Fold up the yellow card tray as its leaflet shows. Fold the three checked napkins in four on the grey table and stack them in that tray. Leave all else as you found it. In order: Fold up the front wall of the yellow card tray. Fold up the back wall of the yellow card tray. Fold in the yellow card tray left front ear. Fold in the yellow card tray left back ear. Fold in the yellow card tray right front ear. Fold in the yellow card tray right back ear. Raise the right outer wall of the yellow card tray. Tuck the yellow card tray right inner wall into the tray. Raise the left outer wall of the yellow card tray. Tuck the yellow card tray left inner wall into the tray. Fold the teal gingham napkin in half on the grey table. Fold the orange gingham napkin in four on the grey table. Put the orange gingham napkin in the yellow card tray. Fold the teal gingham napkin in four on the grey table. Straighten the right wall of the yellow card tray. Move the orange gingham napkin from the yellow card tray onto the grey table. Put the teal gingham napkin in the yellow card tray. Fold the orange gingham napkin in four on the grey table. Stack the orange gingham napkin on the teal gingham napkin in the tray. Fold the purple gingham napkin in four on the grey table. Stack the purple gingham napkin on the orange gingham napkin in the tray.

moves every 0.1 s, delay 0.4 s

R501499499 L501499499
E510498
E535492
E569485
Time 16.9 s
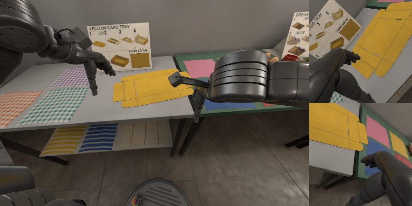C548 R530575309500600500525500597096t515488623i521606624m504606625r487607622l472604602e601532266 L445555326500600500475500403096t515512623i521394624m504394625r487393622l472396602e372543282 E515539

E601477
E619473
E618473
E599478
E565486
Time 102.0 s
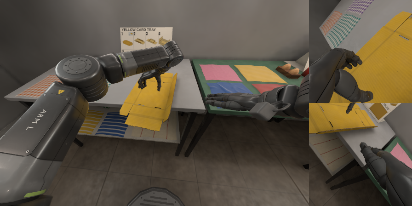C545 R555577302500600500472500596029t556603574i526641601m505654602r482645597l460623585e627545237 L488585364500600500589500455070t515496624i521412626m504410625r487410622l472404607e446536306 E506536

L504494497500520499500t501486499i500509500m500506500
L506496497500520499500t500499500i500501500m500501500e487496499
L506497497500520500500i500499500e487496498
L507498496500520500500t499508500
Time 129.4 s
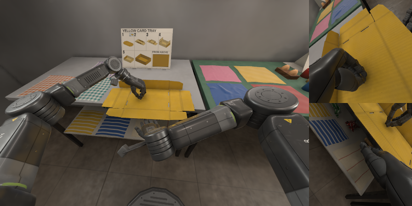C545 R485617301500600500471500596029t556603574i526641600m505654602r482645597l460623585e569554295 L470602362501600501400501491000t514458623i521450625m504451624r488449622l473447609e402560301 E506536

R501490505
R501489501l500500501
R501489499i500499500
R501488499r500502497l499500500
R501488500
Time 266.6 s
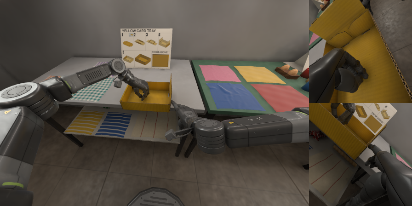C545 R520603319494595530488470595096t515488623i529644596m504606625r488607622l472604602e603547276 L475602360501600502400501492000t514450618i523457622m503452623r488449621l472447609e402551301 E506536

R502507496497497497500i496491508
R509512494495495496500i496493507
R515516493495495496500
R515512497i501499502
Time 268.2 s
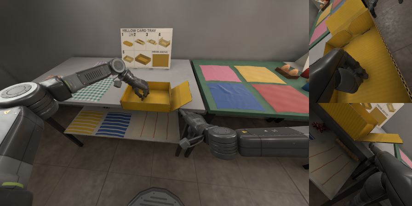C545 R531613315496597526482474595096t515488623i527648591m504606625r488607622l472604602e613552266 L475602360501600502400501492000t513451618i523457623m503452623r488449621l472447609e402551301 E506536

hold
Ri500499501
hold
hold
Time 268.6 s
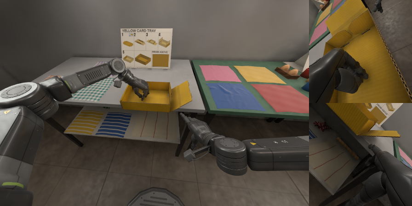C545 R533614307496597526482474595096t515488623i527644596m504606625r488607622l472604602e616554262 L475602360501600502400501492000t513451618i523457623m503452623r488449621l472447609e402551301 E506536

hold
R499500501
R499501501
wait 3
Ri496477520
Ri495466526
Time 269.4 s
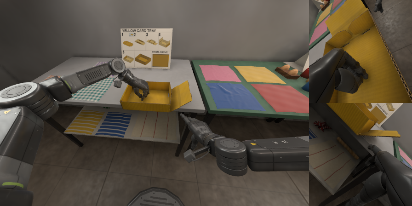C545 R533614307496597526482474595096t515488623i527643597m504606625r488607622l472604602e616554262 L475602360501600502400501492000t513451618i523457623m503452623r488449621l472447609e402551301 E506536

Ri495469522
Ri498484509
Ri499492503
hold
hold
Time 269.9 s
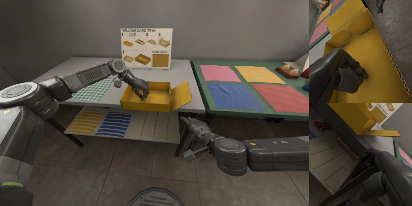C545 R533615307496597526482474595096t515488623i523625614m504606625r488607622l472604602e616554262 L475602360501600502400501492000t513451618i523457623m503452623r488449621l472447609e402551301 E506536

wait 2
Ri500499501
R500498501499499500500t500508501i500491501m500496500r500496500l500497502
R503495502498496499500t500514501i500485501m500490500r500490500l500493504
R507490504498492499500t500515501i500486501m500488500r500488500l500491504
R511485506497488499500t500513500i500488500m500488500r500488500l500491504
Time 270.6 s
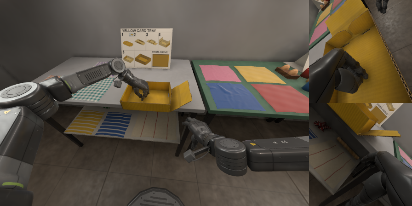C545 R533615307496597526482474595096t515488623i521606624m504606625r488607622l472604602e616554262 L475602360501600502400501492000t513451618i523457623m503452623r488449621l472447609e402551301 E506536

R514480508496485499500t500506500i500494500m500488500r500488500l500492503
R516477509496483498500t500506500i500496500m500489500r500489500l500491502
R516476510496481498500i500497500m500495500r500495500e512473471
R516476511495481499500i500499500m500501500r500497500
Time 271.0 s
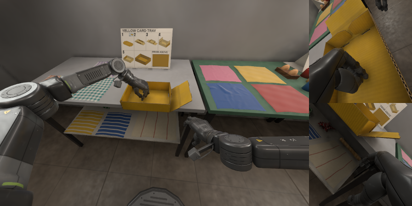C545 R535612308495597523475477594076t515503624i521591625m504595625r488596622l472596607e618552259 L475602360501600502400501492000t513451618i523457623m503452623r488449621l472447609e402551301 E506536

R516475512495481499500t500510500i500494500m500499500 Lt496507502
R515477515496481498500t500501500i500499500m500499500e502487490
R514479519497480498500m500498500e499496500
R512482522497480498500m500499500e496499509
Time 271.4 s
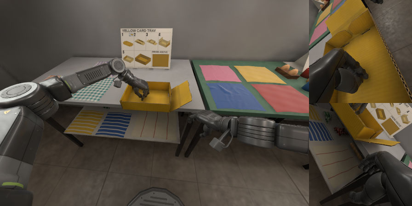C545 R541603311493598516452483586060t515509624i521584625m504584625r488585622l472586609e623543247 L475602360501600502400501492000t513451618i523457623m503452623r488449621l472447609e401551301 E506536

R511482525498480498500e493499516
R510483527498480497500e491499521
R510483527498480497500e489499525
R510485527498480497500
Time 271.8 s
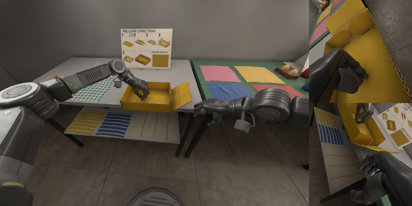C545 R548595318492599509431488572056t515512624i521582625m504584625r488584622l472585609e624537243 L475602360501600502400501492000t513451617i523457623m503452623r488449621l472447609e402552301 E506536

R508485529498480497500
R505488533498480497500
R500491536499481497500
R497495538499482497500
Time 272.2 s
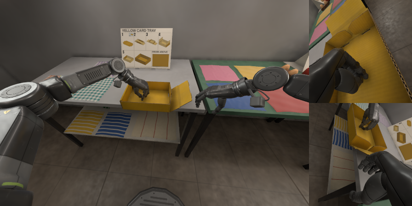C545 R553588328494600504414493551057t515511624i521583625m504583625r488584622l472585609e621536251 L475602360501600502400501492000t513451617i523457623m503452623r488449621l472447609e401551301 E506536

R495497535500484497500e463501540
R495499529500487497500e466500531
R497499520500492497500e474500522
R499499511500496498500e485501512
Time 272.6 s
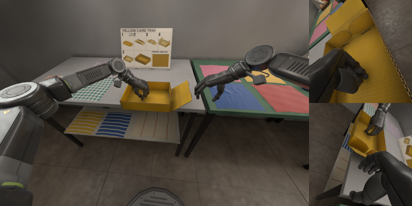C545 R555584339496600500404496529057t515511624i521583625m504583625r488584622l472585609e612537265 L475602360501600502400501492000t513451617i523457623m503452623r488449621l472447609e401551301 E506536

Re495500504
hold
hold
R501503504
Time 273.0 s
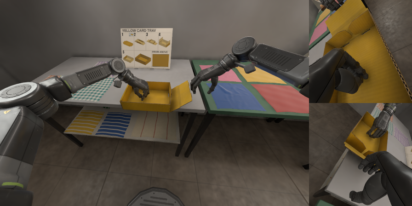C545 R553583351500600499401500510057t515511624i521583625m504583625r488584622l472585609e598537278 L475602360501600501400501492000t513451617i523457623m503452623r488449621l472447609e402551301 E506536

R503506509
R502509513
R499508514
R493503510
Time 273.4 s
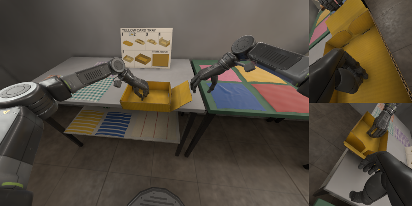C545 R554583352500600499400500510057t515511624i521583625m504583625r488584622l472585609e597537279 L475602360501600502400501492000t513451617i523457623m503452623r488449621l472447609e401551301 E506536

R489497505
R487492501
R486491501
R485491501
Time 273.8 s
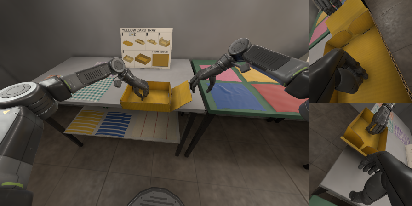C545 R554586357500600499401500510057t515511624i521583625m504583625r488584622l472585609e593540283 L475602360501600502400501492000t513451617i523457623m503452623r488449621l472447609e401551301 E506536

R485489501
R484488501e491491503
R482487502m501501500e489490503
R479487502
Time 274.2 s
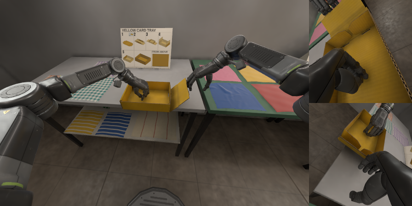C545 R549584358500600499400500510057t515511624i521583625m504582625r488584622l472585609e590539284 L475602360501600502400501492000t513451617i523457623m503452623r488449621l472447609e401551301 E506536

R476488502
R476488502m500502500
R478490502
R480493502
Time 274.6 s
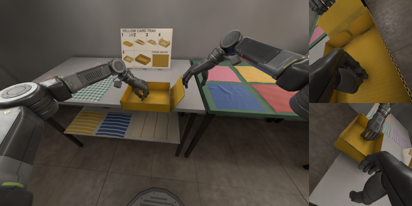C545 R543579358500600499401501510057t515511624i521583625m504583625r488584622l472585609e587536286 L475602360501600502400501492000t513451617i523457623m503452623r488449621l472447609e402551301 E506536

R481494502
R483496502
R483496501m499501501
R484498501
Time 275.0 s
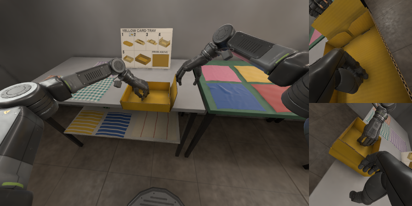C545 R534575359501600499401501510057t515511624i521583625m504583625r488584622l472585609e582534288 L475602360501600502400501492000t513451617i523457623m503452623r488449621l472447609e402551301 E506536

R484499501e490497503
R484501501e490498503
R485502501m500501500e491499503
R485504502e491503503
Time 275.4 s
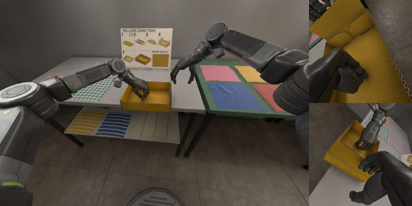C545 R528574360500600499401501510057t515511624i521583625m504583625r488584622l472585609e578534289 L475602360501600502400501492000t513451617i523457623m503452623r488449621l472447609e402551301 E506536

R486506502e492503502
R487507501
R489507500m500503499
R491508500m500504499
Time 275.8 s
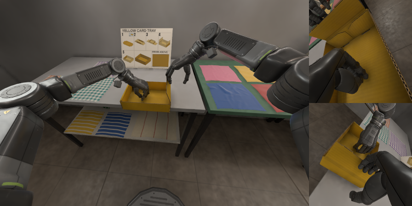C545 R522574360500600499401501510056t515511624i521583625m504582626r488584622l472585609e574533291 L475602360501600502400501492000t513451617i523457623m503452623r488449621l472447609e402551301 E506536

R492507501
R493507500m501505500
R494508500
R495509500m501503501
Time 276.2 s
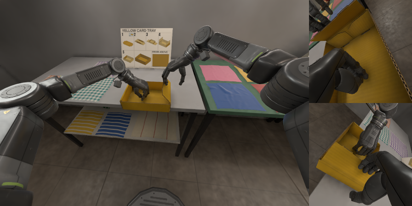C545 R517577361500600500401500510056t515511624i521583625m504581625r488584622l472585609e571534292 L475602360501600502400501492000t513451617i523457623m503452623r488449621l472447609e402551301 E506536

R495510500i500502500m500502501
R496510500m500501501
R498510500
R499509500m500500501
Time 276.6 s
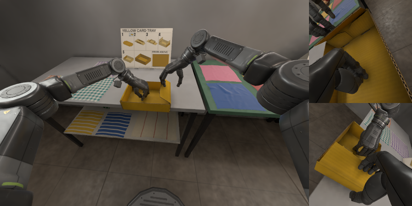C545 R515580361500600500401500510057t515511624i521582625m504584625r488584622l472585609e570535292 L475602360501600502400501492000t513451617i523457623m503452623r488449621l472447609e402551301 E506536

R500508500
R500506500m500499500
Li504491503
Ri500499500m500498500 Lt496507502
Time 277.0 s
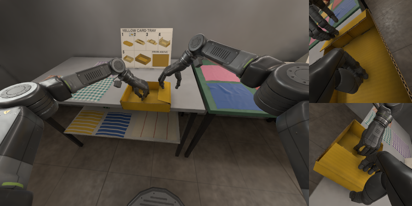C545 R513583361500600500400500510058t515511624i521583625m504585625r488584622l472585609e570537293 L475602360501600502400501492000t513451617i523457623m503452623r488449621l472447609e402551301 E506536

hold
hold
Rm499498500
hold
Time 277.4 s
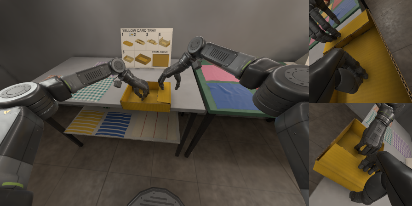C545 R513585361500600500400500510058t515511624i521583625m504585625r488584622l472585609e570538293 L475602360501600502400501492000t513451617i523457623m502452623r488449621l472447609e402551301 E506536

R502504500
R503507500m500498501
R503509500
R503509500
R503508500
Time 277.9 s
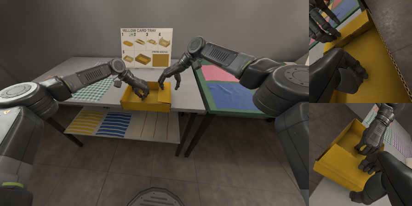C545 R513585361500600500400500510057t515511624i521583625m504583625r488584622l472585609e570538293 L475602360501600502400501492000t513451617i523457623m502452623r488449621l472447609e402551301 E506536

R503507500
R503505500
hold
Rm500499500
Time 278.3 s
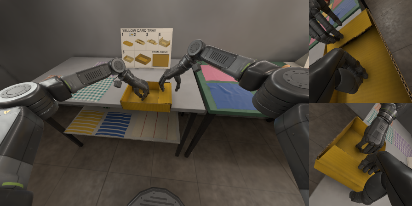C545 R514588361500600500400500510057t515511624i521583625m504582626r488584622l472585609e571540293 L475602360501600502400501492000t513451617i523457623m502452623r488449621l472447609e402551301 E506536

R502503500
Rt500501500i500499500l500499500
R501504500t500506500i500494500m500493500r500494500l500493500
R501506500t500512500i500488500m500488500r500488500l500488500e499499500
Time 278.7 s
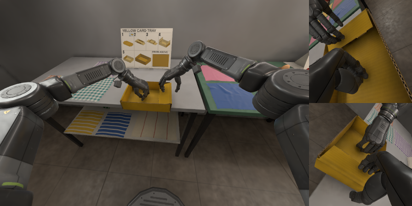C545 R514589361500600500400500510057t515511624i521583625m504583626r488584622l472585609e571541293 L475602360501600502400501492000t513451617i523457623m502452623r488449621l472447609e402551301 E506536

R500508500t500512500i500488500m500488500r500488500l500488500 Lm499495504
R501509500t500511500i500488500m500487500r500488500l500489500
R502509500t500508500i500494500m500487499r500495500l500495500
R503509500t500503500i500499500m500498499r500495500l501496500
R503508500t500503500
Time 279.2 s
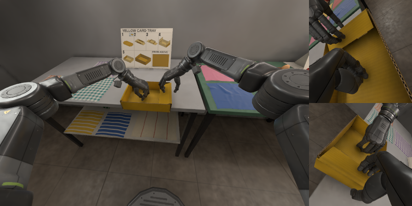C545 R514589361499600500400500510048t515516624i521577625m504580626r488578622l472579609e571541293 L475602360501600502400501492000t513451617i523457623m502452623r488449621l472447609e402551301 E506536

R503508500t500505498i500494499m501495498r500495500l500496500
R503508500r500499500l500497500
R503508500t500504499r500499500
R503508500r500498499l500499500 L497514498
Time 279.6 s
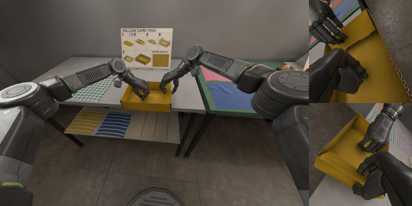C545 R513592361500600500400500510029t515527625i521570626m503572626r488567622l472568609e571542293 L475602360501600502400501492000t513451617i523457623m503452623r488449621l472447609e402551301 E506536

R503508500
R503509500 Lm499495503
R503509500t500504499i500496499m500498500r500500501l500498500
R504508500t500505499i500495499
